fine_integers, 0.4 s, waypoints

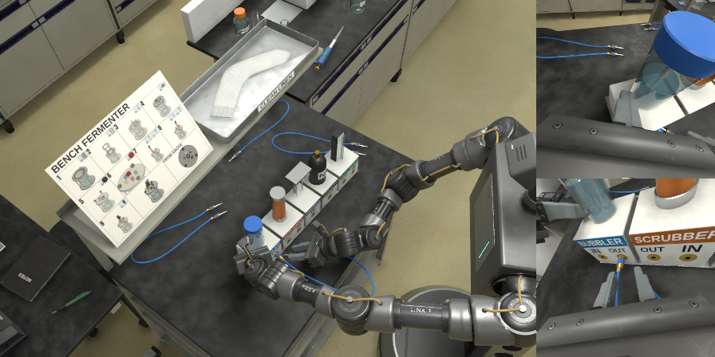R 635 1 79, 81 0 -59, -14 -97 -19, 31. L 785 32 130, 41 -68 -61, -86 -50 -2, 0. Base. Camera 469 748 1659, 16 -54 -83, -98 -19 -7
63544,69,7948,-26917,3186,-13701,3052,78451,3174,13014,21483,-12490,10786,0,0,0,0

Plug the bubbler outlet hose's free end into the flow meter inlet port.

62633,-2153,6807,-27775,-836,-13135,3052,78141,3261,10640,21870,-12516,10254,0,-9,0,-2
